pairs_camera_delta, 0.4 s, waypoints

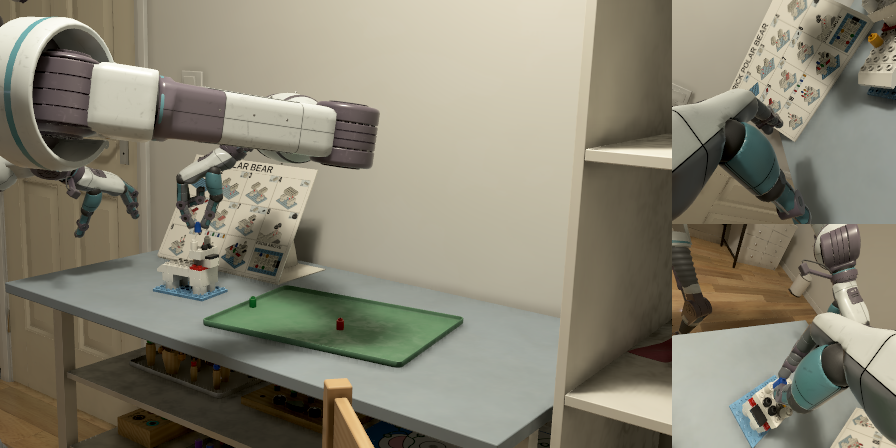R -310 -8 1950, -5 98 19, -100 -4 -3, 1, tips 21 43 153, 24 73 154, 9 56 79. L -551 -7 2091, -13 76 64, -76 34 -56, 119, tips 22 14 152, 30 -130 154, 6 -130 154. Camera 567, 3 -98 -20

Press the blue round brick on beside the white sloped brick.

R: position x=-39 y=+27 z=+72 rotation rx=+1.0 ry=-10.3 rz=-1.8 grip=-1 thumb thumb_x=+3 thumb_y=+12 thumb_z=-4 index index_x=+2 index_y=-11 index_z=-4 middle middle_x=+0 middle_y=+0 middle_z=+0 | L: position x=+0 y=+0 z=+0 rotation rx=+0.0 ry=+0.1 rz=-0.1
